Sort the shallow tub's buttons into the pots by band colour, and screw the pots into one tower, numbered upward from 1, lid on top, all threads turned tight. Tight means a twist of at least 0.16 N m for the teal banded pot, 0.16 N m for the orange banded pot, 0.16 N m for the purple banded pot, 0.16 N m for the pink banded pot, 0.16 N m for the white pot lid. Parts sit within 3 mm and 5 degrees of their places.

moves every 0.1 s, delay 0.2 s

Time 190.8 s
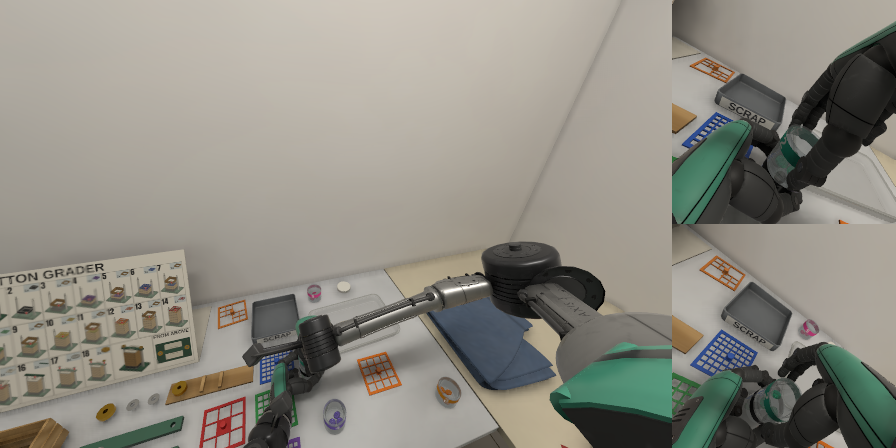C529 R486629330501600500470500595057t515511625i524582625m507583625r490540565l479539560e575558316 L488644330569540560566500425031t515479624i524435625m506430625r490457556l478458551e421608218

R500500499499454501500
R501499500500461501500e502473502
R501499500500464501500
R501499502499467501500
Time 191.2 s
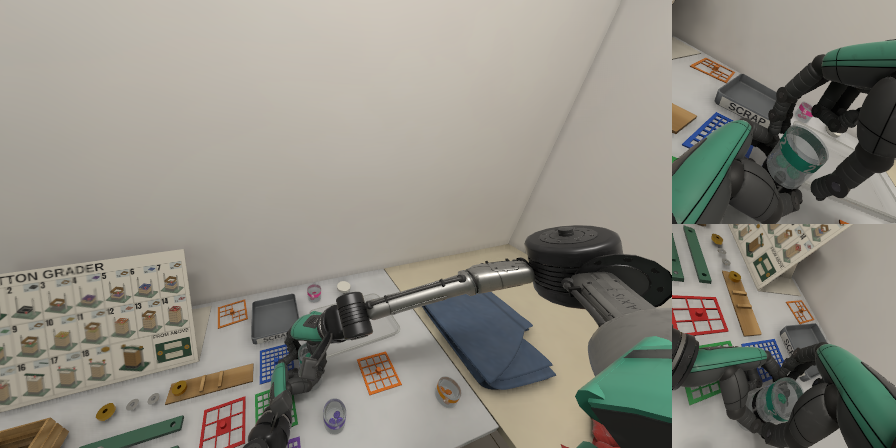C529 R486629329501600500414501551057t515511625i524582625m507583625r490540566l479539560e585549313 L488643330569540560566500425031t515479624i524435625m506430625r490457556l478458551e421608218

R500500502499471501500e491491505
R500499502500472500500e498511501
R500500499500469500500e500526499
R500499499500462500500e495533499
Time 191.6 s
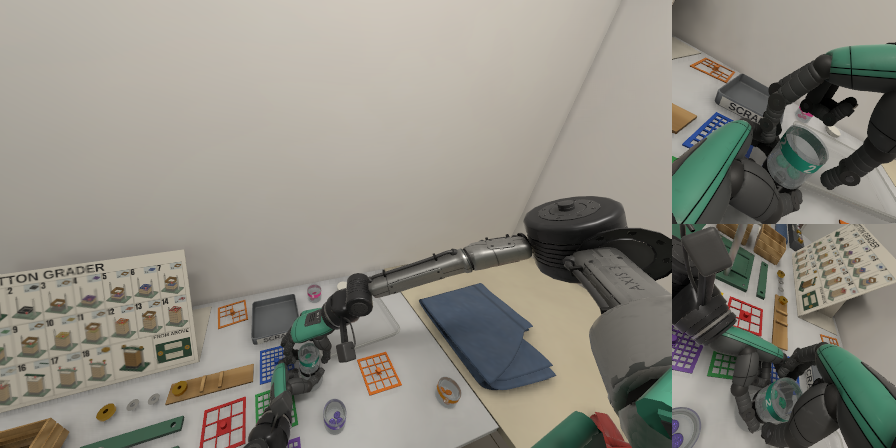C529 R486629329500600500400500506057t515511625i524582625m507583625r490540566l479539560e582540316 L488644330569540560566500425031t515479624i524435625m506430625r490457556l478458551e421608218

R501500499499455501500
R501500500499449501500
R500500501500446501500
R500500500500445500500e454505513
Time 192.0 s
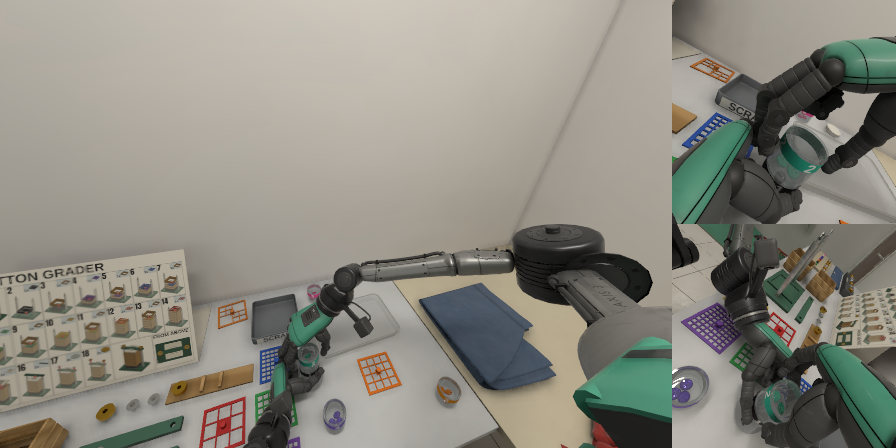C529 R487629328501600500410501456057t515511625i524582625m507583625r490540566l479539560e580552316 L488644330569540560566500425031t515479624i523435625m506430625r490457556l478458551e421608218

R501500501500445499500
R501499502501445499500
R501500502501447499500e455499504
R501500502501455499500e461494503
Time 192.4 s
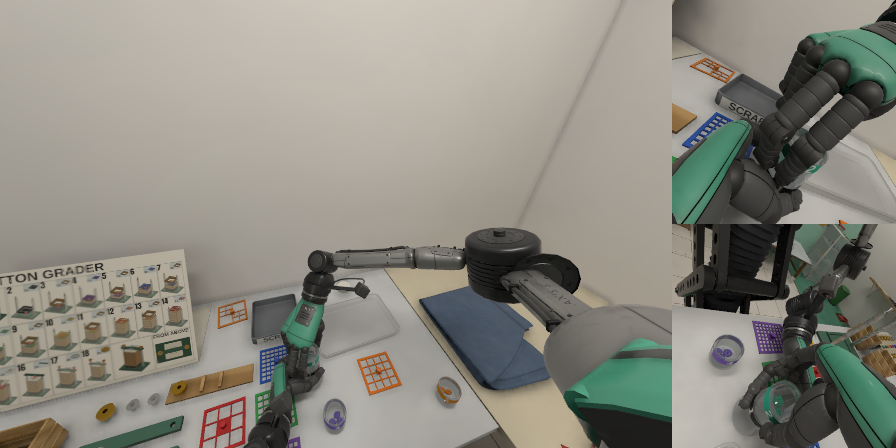C529 R487629328499600499465499406057t515511625i524582625m507583625r490540566l479539560e563555320 L488643330569540560566500425031t515479624i524435625m506430625r490457556l478458551e421608218

R501500502501466499500t500501499i500498500m500498500
R500500502501481499500t500504499i500495500m500495500e482494501
Rt500504500
Rt500505500i500495500m500495500
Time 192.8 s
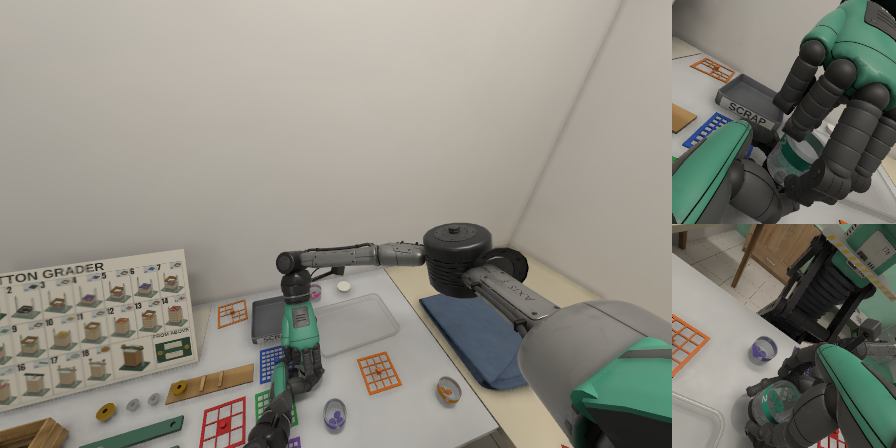C529 R487629328499600499527499404056t515511625i524582625m507583625r490540566l479539560e548554322 L488643330569540560566500425031t515479624i524435625m506430625r490457556l478458551e421608218

R501500500500500500500t499500500i500495500m500495500
Rt500499500m500495500
Rt500499500i500495500m500495500
Ri500496500m500495500
